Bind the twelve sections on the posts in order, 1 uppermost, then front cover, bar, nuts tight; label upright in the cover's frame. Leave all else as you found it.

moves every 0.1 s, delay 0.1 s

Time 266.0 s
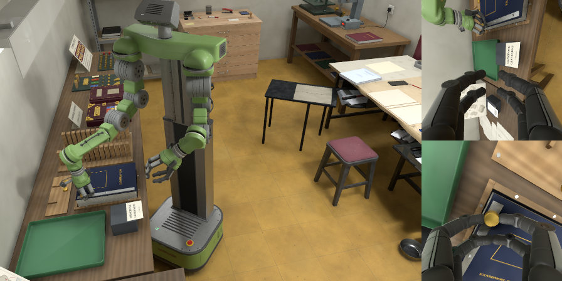C536 R347793539504600503440500580019t519483631i518518630m482507626r482493626e380728605 L437735507427567487566574512020t518518647i518482646m482482646r482518647e485734581

hold
hold
Rt500506497i500490496
R501498502500498500500t500502499i500496499m500499500r500501500
R501498502500495500500t500499500i500501500m500501500r500499500
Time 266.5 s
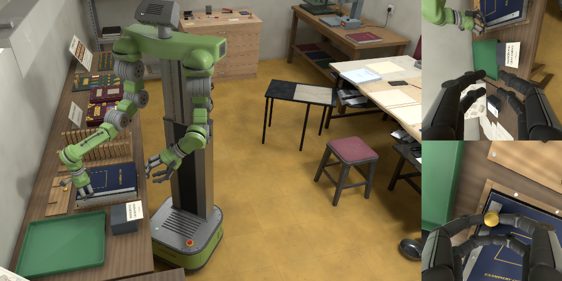C536 R347793539505600503442500582019t519483631i518518630m482507626r482493626e380728605 L437735508427567487566574512020t518518647i518482646m482482646r482518647e485734581

R500498502500492500500t500499500m500502500
R499499503499484501500t500498499i500502499m500503500r500498500
R498499505499474501500t500498499i500502499m500503500r500497500
R496500506500461500500t500495499i500505499m500508501r500492501e500509500 Le500499499
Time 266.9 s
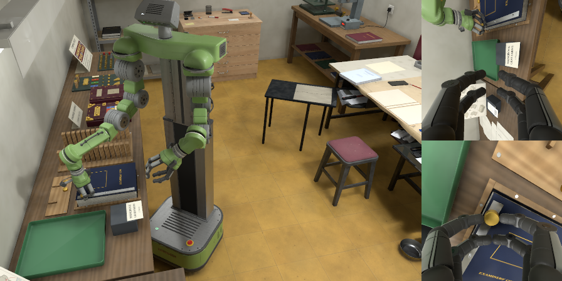C536 R347793539504600503432500573023t519481631i518520631m482508626r482492626e381728605 L437735508427567487566575512020t518518647i518482646m482482646r482518647e485734581

R493500505500450500500t500495500i500507500m500512503r500488503
R492500503500445500500t500497500i500504500m500511503r500489503
R492499501500444500500i500500501m500508503r500492503
R492499500500444500500t500501500i500498500
